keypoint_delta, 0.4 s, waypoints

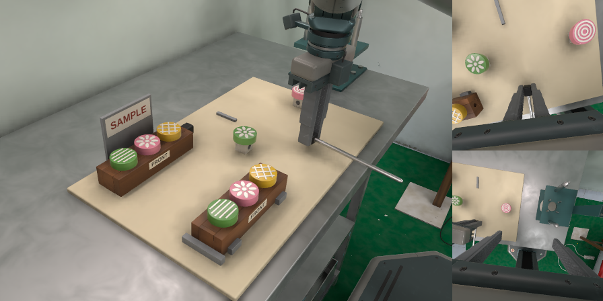R 298 220 875, 0 100 0, 59 0 81, 128. L 177 425 660, 0 100 0, 69 0 72, 19. Base. Camera 464, 3 58 82, 100 -4 0

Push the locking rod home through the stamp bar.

R500500500 L510500510499501485500501515 B500500500
